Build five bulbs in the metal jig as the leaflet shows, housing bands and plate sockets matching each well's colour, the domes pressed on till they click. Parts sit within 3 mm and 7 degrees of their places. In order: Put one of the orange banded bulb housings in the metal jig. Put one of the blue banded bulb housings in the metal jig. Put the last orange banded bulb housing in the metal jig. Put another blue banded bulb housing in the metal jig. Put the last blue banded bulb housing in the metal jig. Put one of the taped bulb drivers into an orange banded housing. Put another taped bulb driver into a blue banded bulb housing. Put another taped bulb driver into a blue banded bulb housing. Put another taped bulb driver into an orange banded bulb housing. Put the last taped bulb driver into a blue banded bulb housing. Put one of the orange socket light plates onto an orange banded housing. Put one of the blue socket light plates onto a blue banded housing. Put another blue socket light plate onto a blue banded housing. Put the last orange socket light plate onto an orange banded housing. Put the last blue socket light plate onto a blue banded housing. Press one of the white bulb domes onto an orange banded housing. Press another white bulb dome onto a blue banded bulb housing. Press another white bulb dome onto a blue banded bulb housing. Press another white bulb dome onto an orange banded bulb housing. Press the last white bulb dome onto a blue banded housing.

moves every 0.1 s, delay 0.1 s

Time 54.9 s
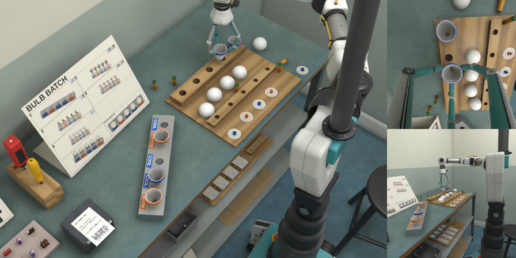C552 R519841611500600500531500405050t500471699i527516699m472517700e608772604

R472491438500498500500e474495498
R473492438500497500500e472494497
R473493438e467492495
R473492438499497500500
R473493438
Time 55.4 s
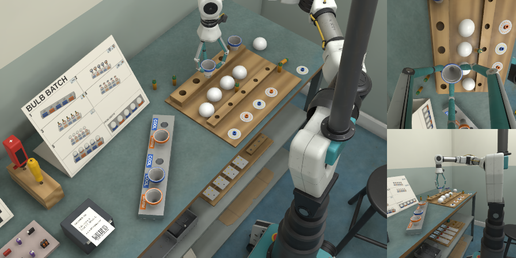C552 R507838585500600500534500406050t500471699i527516699m472517700e594769602

R473493438499497500500
R472493438t500515497i478488494m523487493
R472493438500497500500
R473493438
R473493438500497501500e456492480
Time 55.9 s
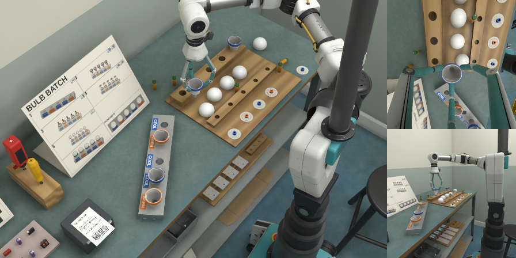C552 R496836559501600500538500408050t500470699i527516699m472517700e575767596

R473492438
R473492438499497501500
R473493438
R473493439499497500500
R473493438
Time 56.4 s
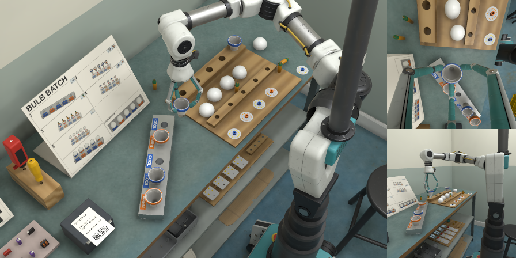C552 R484833533500600500541499409050t500470699i527516699m472517700e556763584

R473493438500497500500
R473494438
R473498439500497501500
R475504443500497501500
R480517454
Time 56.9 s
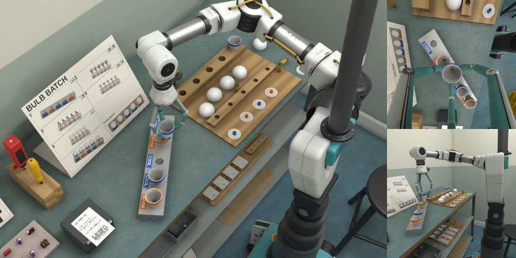C552 R473832507501600500545499411050t500470699i527516699m472517700e538762567

R486527467
R492529481
R497522491
R500513496
hold
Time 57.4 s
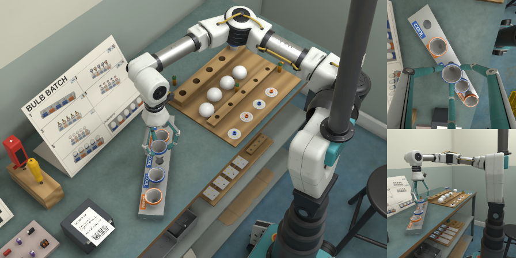C552 R469842498501600500546499411050t500470699i527516699m472517700e532767560

Ri478488493m524488492
R500500499
hold
hold
Ri477489493m522487493
hold
